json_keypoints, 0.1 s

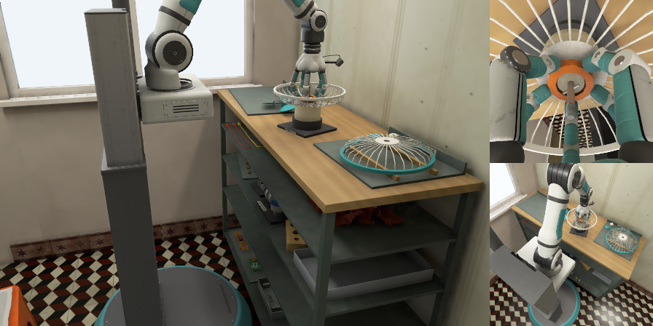R 549 83 1024, 0 0 -100, -95 -32 0, 50, tips 0 -33 146, 32 -10 147, 19 27 146, -20 27 147, -32 -11 147. Base. Camera -49 -1188 1359, 25 88 -40, 96 -27 0
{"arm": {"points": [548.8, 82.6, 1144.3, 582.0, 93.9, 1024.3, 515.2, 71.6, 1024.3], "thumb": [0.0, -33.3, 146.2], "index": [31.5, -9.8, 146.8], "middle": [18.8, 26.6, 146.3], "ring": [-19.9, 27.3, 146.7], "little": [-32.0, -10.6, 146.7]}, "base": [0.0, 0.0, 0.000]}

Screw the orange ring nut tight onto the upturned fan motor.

{"arm": {"points": [549.5, 83.0, 1145.2, 582.6, 94.5, 1025.1, 515.8, 71.6, 1025.3], "thumb": [0.0, -33.5, 145.8], "index": [32.0, -9.7, 146.4], "middle": [18.5, 27.0, 146.0], "ring": [-20.6, 26.7, 146.3], "little": [-32.5, -10.4, 146.2]}, "base": [0.0, 0.2, 0.000]}
